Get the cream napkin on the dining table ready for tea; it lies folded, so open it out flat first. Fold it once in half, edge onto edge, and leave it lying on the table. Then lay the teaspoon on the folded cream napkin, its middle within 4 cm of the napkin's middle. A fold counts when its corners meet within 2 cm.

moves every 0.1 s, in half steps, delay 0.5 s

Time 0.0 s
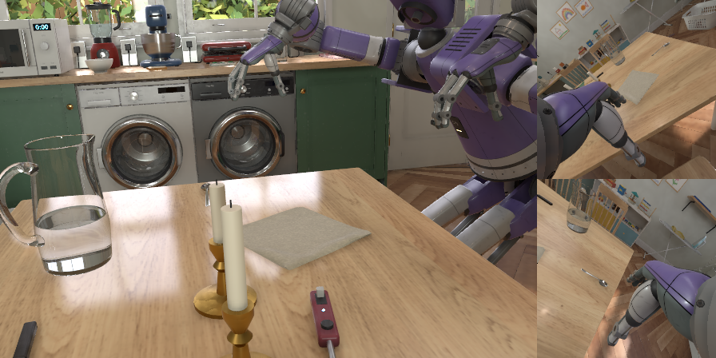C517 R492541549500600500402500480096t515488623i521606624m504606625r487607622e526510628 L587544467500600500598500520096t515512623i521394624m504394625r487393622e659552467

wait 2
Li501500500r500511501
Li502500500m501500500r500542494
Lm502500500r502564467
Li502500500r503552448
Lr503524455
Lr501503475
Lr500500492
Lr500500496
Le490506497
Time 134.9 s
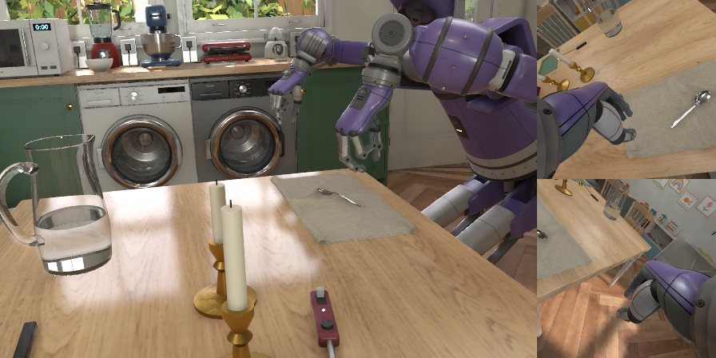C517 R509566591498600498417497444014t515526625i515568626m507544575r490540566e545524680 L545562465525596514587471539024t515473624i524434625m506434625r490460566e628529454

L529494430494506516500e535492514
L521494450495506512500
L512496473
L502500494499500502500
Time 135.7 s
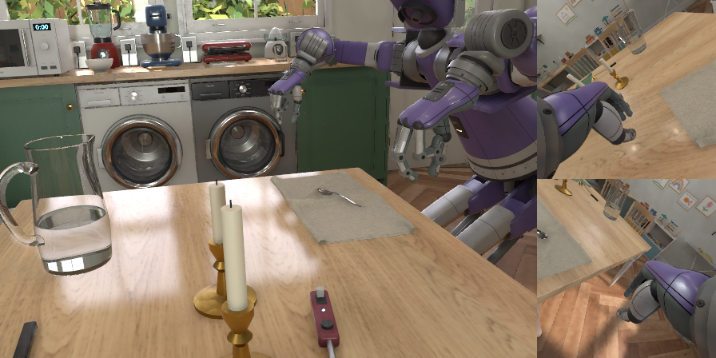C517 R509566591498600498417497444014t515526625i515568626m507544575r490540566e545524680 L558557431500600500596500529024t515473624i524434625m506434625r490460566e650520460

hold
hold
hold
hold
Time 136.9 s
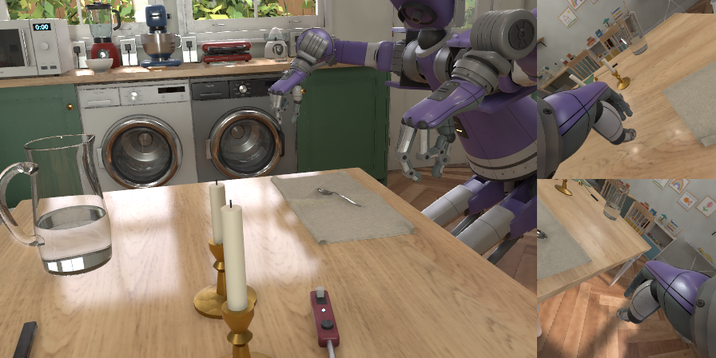C517 R509566591498600498417497444014t515526625i515568626m507544575r490540566e545524680 L558557430500600500596500529024t515473624i524434625m506434625r490460566e651520460

done
